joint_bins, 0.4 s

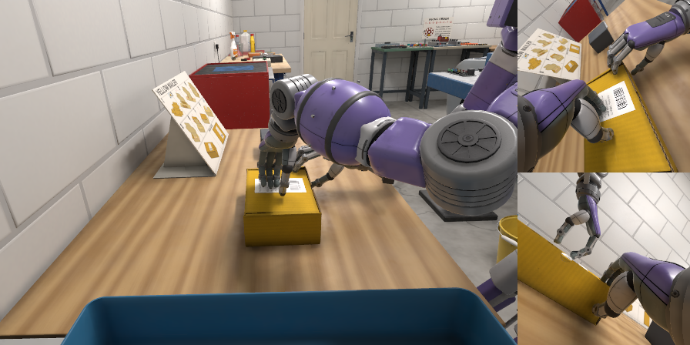R joints 32 25 -47 100 113 32 -92, 533 -35 857, 76 17 -63, 60 20 78, 47, tips 15 16 124, 21 76 125, 4 80 125, -13 78 122. L joints 73 31 -50 87 59 -70 -21, 564 101 891, 4 15 -99, -53 84 11, 36, tips 15 -22 124, 18 -76 126, 4 -71 125, -13 -72 122. Torso joints 456. Base. Camera 395 747 1210, 29 -87 -39, -95 -30 -4

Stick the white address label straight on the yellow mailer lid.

128 128 128 128 128 128 128 85 128 128 128 128 128 129 128 126 128 128 128 128 115 138 125 167 117 123 155 82 128 128 128 128 130 128 128 128 128 128 128 128 128 128 128 128
